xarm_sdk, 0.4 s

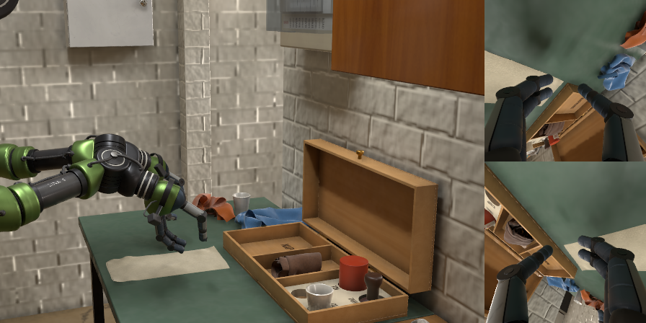R 476 -121 104, 50 1 -87, -75 51 -42, 38, tips 0 -28 145, 12 27 147, -12 27 147. L 505 112 105, 50 -2 -86, 75 51 43, 38, tips 0 28 146, 12 -27 146, -12 -27 146. Base. Camera 109 -1396 586, 35 91 -23, 93 -36 0
right.set_servo_cartesian([475.9, -121.4, 104.0, -153.9, 15.5, -117.0])
right.set_gripper_position(256)
right.move_thumb(0.0, -27.8, 145.4)
right.move_index(11.5, 27.3, 146.7)
right.move_middle(-11.5, 27.2, 146.7)
left.set_servo_cartesian([505.2, 111.6, 105.0, 153.7, 15.5, 116.5])
left.set_gripper_position(254)
left.move_thumb(0.0, 28.2, 145.7)
left.move_index(11.5, -26.5, 146.2)
left.move_middle(-11.5, -26.7, 146.4)
base.move(0.0, 0.0, 0.0)

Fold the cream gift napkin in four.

right.set_servo_cartesian([466.0, -93.7, 98.4, -163.6, 5.4, -105.7])
right.move_thumb(0.0, -27.9, 145.3)
right.move_index(11.5, 27.4, 146.7)
right.move_middle(-11.5, 27.3, 146.7)
left.set_servo_cartesian([480.7, 93.7, 99.5, 163.6, 5.2, 104.1])
left.move_thumb(0.0, 28.3, 145.6)
left.move_index(11.5, -26.6, 146.1)
left.move_middle(-11.5, -26.6, 146.3)
base.move(0.0, -0.1, 0.0)
